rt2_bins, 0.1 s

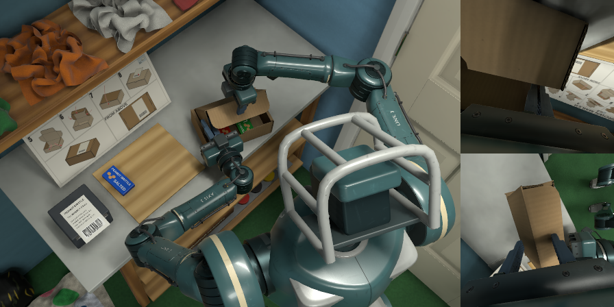R 538 -20 169, 15 1 -99, -99 -4 -15, 54. L 540 67 101, 99 8 -8, -9 100 -3, 2. Base. Camera -180 341 1360, 42 -21 -88, -39 -92 3

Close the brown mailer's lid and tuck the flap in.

0 130 128 126 128 128 128 145 128 128 128 128 128 128 255 128 128 128
